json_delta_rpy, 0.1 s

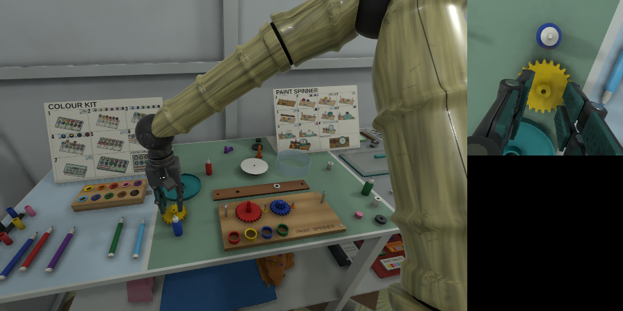R 595 69 862, 0 0 -100, 4 100 0, 36. Base. Camera 137 -19 1304, 82 -18 -54, -21 -98 0

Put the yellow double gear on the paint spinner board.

{"arm": {"position": {"x": 0.9, "y": -1.3, "z": -5.1}}}
